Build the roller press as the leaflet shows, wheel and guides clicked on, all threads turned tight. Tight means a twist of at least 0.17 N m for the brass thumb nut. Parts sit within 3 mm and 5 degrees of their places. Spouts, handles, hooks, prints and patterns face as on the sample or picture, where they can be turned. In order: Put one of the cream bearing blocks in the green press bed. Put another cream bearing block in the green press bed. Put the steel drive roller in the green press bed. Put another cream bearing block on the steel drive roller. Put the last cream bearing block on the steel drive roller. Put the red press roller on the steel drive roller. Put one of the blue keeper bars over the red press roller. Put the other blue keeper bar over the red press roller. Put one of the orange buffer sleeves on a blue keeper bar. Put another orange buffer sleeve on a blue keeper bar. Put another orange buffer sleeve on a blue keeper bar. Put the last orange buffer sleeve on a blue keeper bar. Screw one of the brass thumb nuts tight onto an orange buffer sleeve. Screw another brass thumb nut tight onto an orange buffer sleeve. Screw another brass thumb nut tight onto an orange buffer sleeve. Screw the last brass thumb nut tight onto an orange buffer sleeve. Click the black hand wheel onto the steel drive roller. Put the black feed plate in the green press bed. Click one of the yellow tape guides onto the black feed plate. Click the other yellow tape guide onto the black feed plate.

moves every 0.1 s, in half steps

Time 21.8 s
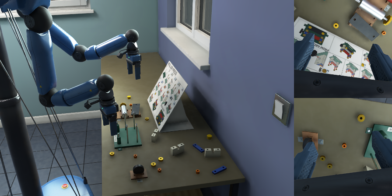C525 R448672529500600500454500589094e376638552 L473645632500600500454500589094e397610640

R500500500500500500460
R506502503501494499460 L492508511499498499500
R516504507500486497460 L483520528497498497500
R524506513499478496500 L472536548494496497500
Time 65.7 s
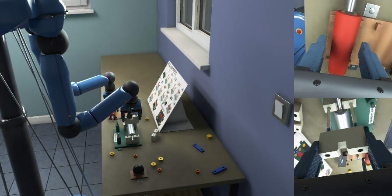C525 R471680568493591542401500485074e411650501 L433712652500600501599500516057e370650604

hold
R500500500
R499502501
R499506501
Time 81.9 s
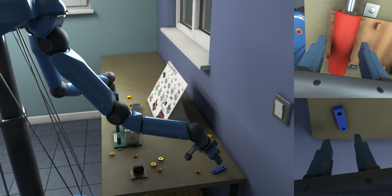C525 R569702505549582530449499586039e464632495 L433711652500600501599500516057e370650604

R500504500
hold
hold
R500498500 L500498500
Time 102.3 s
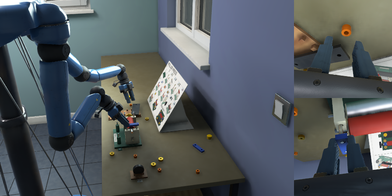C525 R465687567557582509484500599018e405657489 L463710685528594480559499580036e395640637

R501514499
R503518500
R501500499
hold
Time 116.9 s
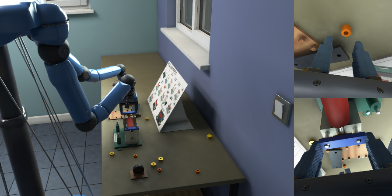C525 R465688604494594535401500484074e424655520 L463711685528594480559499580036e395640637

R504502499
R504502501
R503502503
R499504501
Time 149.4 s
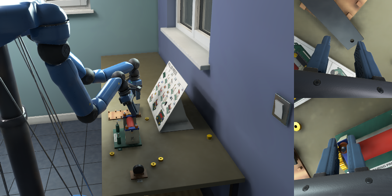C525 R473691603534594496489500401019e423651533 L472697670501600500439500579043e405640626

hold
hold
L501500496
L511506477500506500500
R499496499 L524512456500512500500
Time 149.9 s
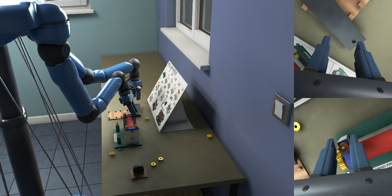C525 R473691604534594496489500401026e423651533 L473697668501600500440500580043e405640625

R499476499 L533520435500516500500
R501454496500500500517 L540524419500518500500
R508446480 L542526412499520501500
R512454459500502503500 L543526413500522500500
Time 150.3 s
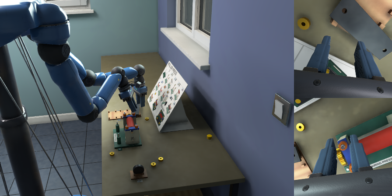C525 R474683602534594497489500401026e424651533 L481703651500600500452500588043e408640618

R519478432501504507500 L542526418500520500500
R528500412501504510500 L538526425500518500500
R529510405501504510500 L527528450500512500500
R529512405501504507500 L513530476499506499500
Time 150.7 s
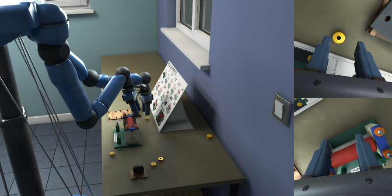C525 R479681584527596497486501401043e423654523 L489709636499600500464499593043e414638612

R530512406501504507500 L504518493499502499500
R529512408500504508500 L500504500
R529510405500506508500
R529510405501506507500
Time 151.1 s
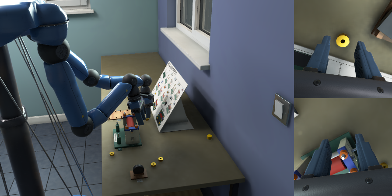C525 R485684565522598498484501401043e421657512 L489712635500600500465500594043e414638612

R529512405501504507500
R529512405500504508500
R529510405500506508500
R529510405500506508500
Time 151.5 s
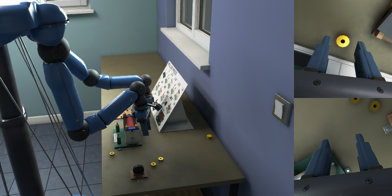C525 R492687541515599499479502402043e419657505 L489712635500600500465500594043e414638612

R530514406500504508500
R528524412500504508500
R521550431501506510500
R512574453500506511500
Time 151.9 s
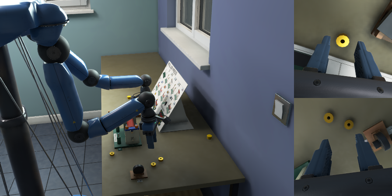C525 R498693522507600500475502403043e420657503 L489711635500600500465500594043e414638612

R504588479499504510500 L500500500
R501586496499504507500
R499568501499504504500
R499544501500502503500
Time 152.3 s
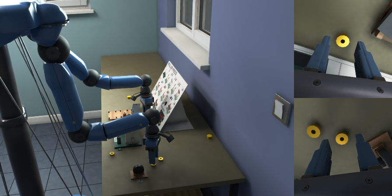C525 R498711520500600499472500404043e420657503 L489712635500600500465500594043e414638612

R497520500
hold
hold
hold
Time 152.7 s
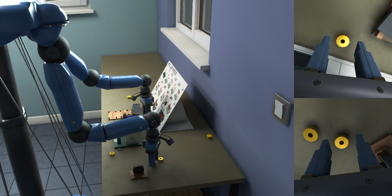C525 R498714520500600500472500404043e420657503 L489712635500600500465500594043e414638612

L500504500500508500500
R500500500 L500508500500518500500
L500514500500524500500
L500518500500524500500
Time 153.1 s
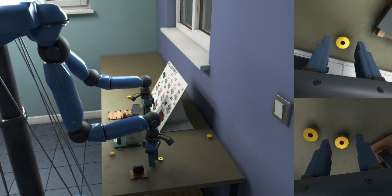C525 R498714520500600500472500404043e420657503 L489713635500600500473500596043e415637612

L500524500500516500500
L500528500
L500518500
hold
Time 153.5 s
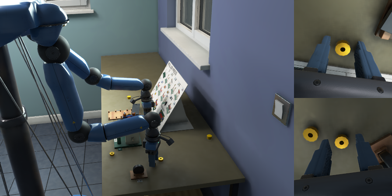C525 R498714520500600500472500404043e420657503 L489719635499600500483500599043e417635613

hold
L499500499501500499476
hold
hold
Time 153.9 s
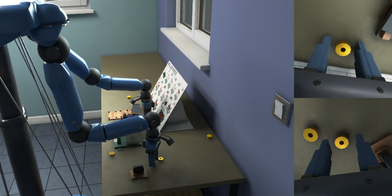C525 R498714520500600500472500404043e420657503 L489719635500600500483500599043e416636613

hold
hold
hold
hold
hold
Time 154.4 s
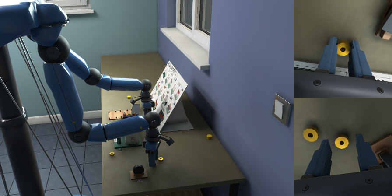C525 R498714520500600500472500404043e420657503 L490719635500600500483500599023e416636613

L500494500500500500494
L499476499
L493460490
L476470465
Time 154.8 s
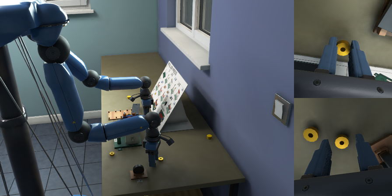C525 R498714520500600500472500404043e420657503 L489714634500600500483500599023e414638612

L460492441
L463504444
L474506461
L489504480
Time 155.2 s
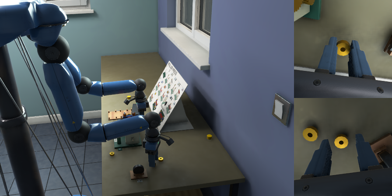C525 R498714520500600500472500404043e420657503 L482713623500600501483500599023e404646606

L497502494
hold
hold
R500498500
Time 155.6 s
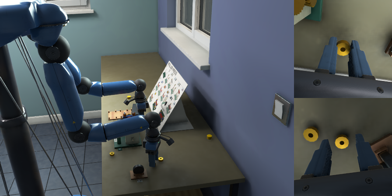C525 R498714520500600500472500404043e420657503 L481714622500600500483500599023e403646605

R500488500e500490500 L500490500e501488501
R500474500e500474500 L500472500e501472501
R500460500e499462499 L500458500e501460501
R499452499e500458500 L499452499e500458500
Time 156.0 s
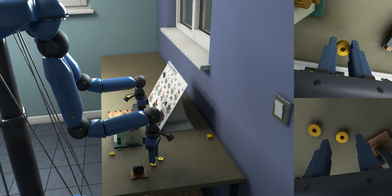C525 R498707520500600500472500404043e420652503 L482707622500600500483500599023e404641605

R499450499e500458500 L499450499e500458500
R500456500e500460500 L499456501e501458501
R500470500e500460500 L499470501e501458501
R500488500 L500488500
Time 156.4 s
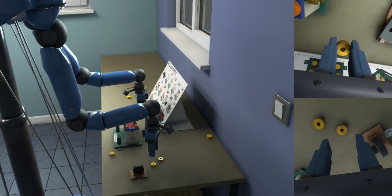C525 R498699520500600500472500404043e420643503 L481698622500600500483500599023e403632605

hold
hold
hold
hold
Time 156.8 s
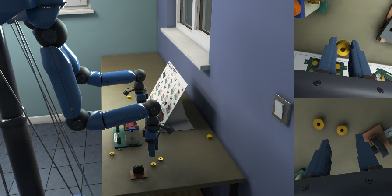C525 R498699520500600500472500404043e420642503 L481699622500600500483500599023e403631605

R499514501 L499478499
R499530501 L499458499
R500542500501502499500 L496446493499498501500
R500548500 L489442480499494501500
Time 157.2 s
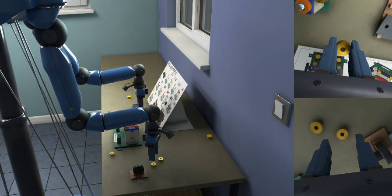C525 R498705520500600500472500404043e420642503 L481691622500600500482500598023e403632605

R499540499 L477454458500484500500
R500524500 L467468437500476500500
R500510500 L461480431499474501500
L466490438499476501500
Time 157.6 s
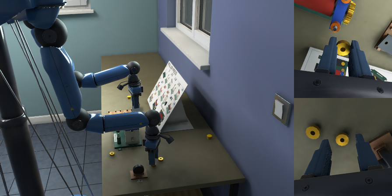C525 R498712520500600500471500404043e421642503 L473683608500600500465500594023e396635600

L479506459499484501500
R500500500 L490518482
L497514494500498500500
hold
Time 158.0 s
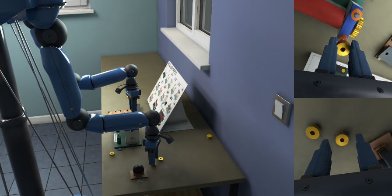C525 R498712520500600500471500404043e420642503 L471685604500600500460500592023e392637598

hold
L500500500
hold
hold
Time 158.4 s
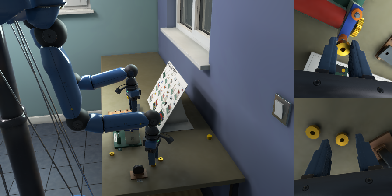C525 R498712520501600500471500404043e420642503 L471685604500600500460500592023e392637598

L501502501
L501506501
L500508500
L499508499
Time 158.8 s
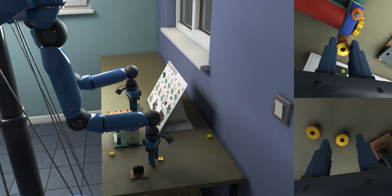C525 R498712520500600500471500404043e420642503 L472687604500600500460500592023e392637598

L499510499
L499514499
L500500500
hold
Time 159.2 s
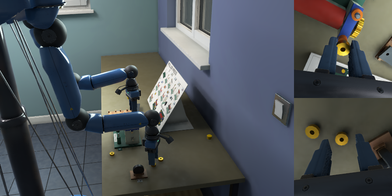C525 R498712520501600500471500404043e420642503 L472686604500600500460500592023e392637598

hold
hold
hold
hold
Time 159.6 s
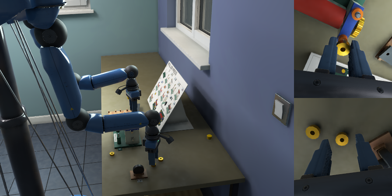C525 R498712520501600500471500404043e420642503 L472687604500600500460500592023e392637598

L499500499
L497500497
hold
L501500499
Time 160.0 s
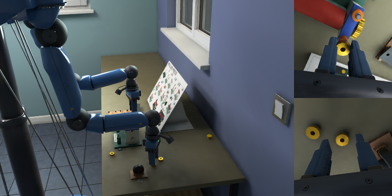C525 R498712520500600500471500404043e420642503 L471687604500600500460500592023e392637598

L503500500
L501500501
L500500503
hold
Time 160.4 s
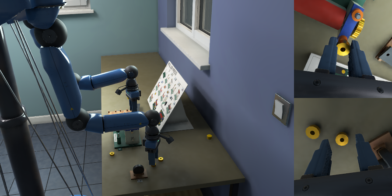C525 R498712520501600500471500404043e420642503 L471687604500600500460500592023e392637598

L499500501
L500500500
L500502500
L500506500
L500508500
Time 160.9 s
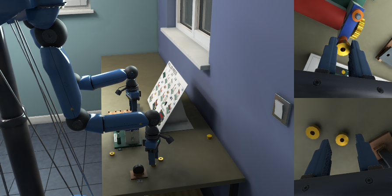C525 R498712520501600500471500404043e420642503 L471688604500600500460500592023e392637598

L500508500
L500506500
hold
hold
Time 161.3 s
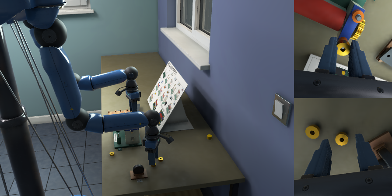C525 R498711520501600500471500404043e420642503 L471688604500600500460500592023e392637598

L501504501500538500500
L501506501500574500500
L501506501501586499500
L501506501501588499500
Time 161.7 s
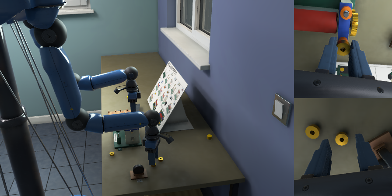C525 R498711520501600500471500404043e420642503 L471688604500600500503500600023e392637598

L500506500500588500500
L500506500500588500500
L500506500500590500500
L500506500500582500510
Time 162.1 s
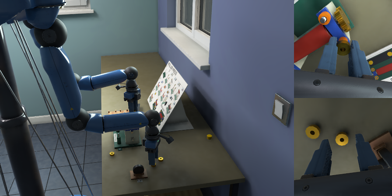C525 R498711520501600500471500404043e420642503 L471688604500600500565500576023e392637598

L500506500500550500504
L500504503500518500500
L494504514
L487502524
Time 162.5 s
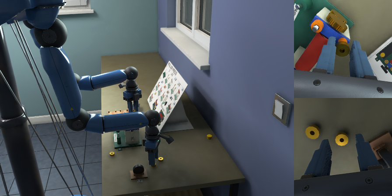C525 R498712520501600500471500404043e420642503 L471689605500600500580500560027e391637598

L485498516
L490498501
L501498484
L515498476
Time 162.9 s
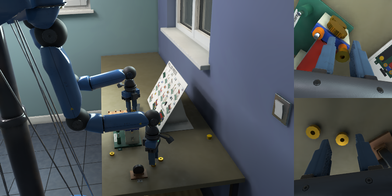C525 R498711520501600500471500404043e420642503 L469689606501600500580500560027e390638599

L521500467
L521500470
L518500484
L510498501
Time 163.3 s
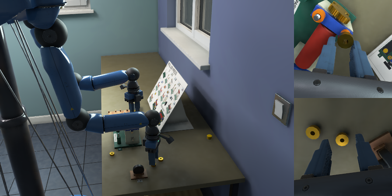C525 R498712520500600500471500404043e420642503 L474689600500600500580500560027e394636597

L494498517
L483500528
L479500533
L480500531
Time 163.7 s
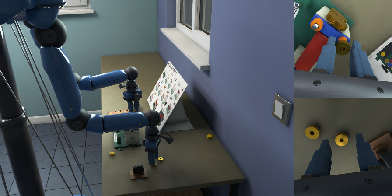C525 R498712520501600500471500404043e420642503 L471689605500600500580500560027e392637598

L483500517
L489500500
L503500486
L517500474
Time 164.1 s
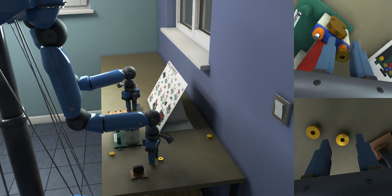C525 R498712520501600500471500404043e420642503 L469689606500600500580500560027e390638599

L522500469
L520500472
L517498486
L510498501
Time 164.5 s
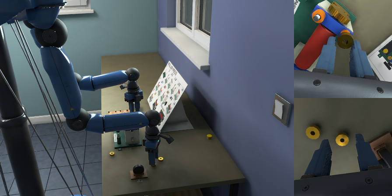C525 R498712520500600500471500404043e420642503 L474689601500600500580500560027e394636597

L496500516
L485500527
L479500533
L479500533
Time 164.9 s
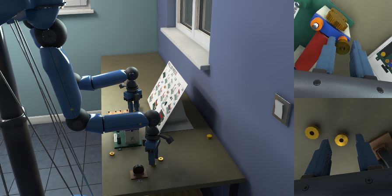C525 R498712519501600500471501404043e420642503 L471689604500600500580500560027e392637598

L482500519
L489500503
L503500486
L517500474
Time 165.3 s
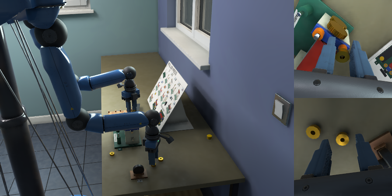C525 R498712520501600500471500404043e420642503 L469689606500600500580500560027e390638599

L522500469
L521500470
L517498486
L510498501
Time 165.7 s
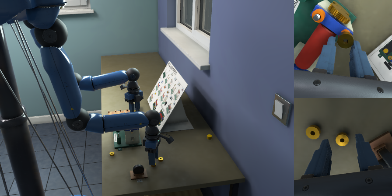C525 R498712520500600500471500404043e420642503 L474689600500600500580500560027e394636597

L496500518
L485500527
L479500533501500499500
L479500533
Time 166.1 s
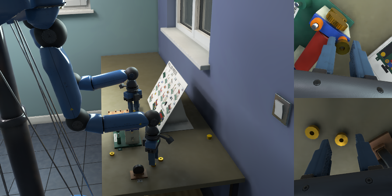C525 R498712519501600500471500404043e420642503 L471689605500600500580500560027e392637598

L483500517
L490500501
L503500486
L515500476
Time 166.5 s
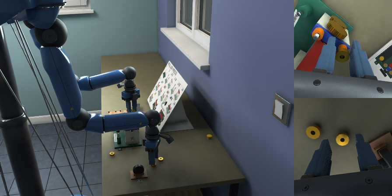C525 R498712520501600500471500404043e420642503 L469689606501600500580499560027e390638599

L521500467
L521500470
L517498486
L510498501
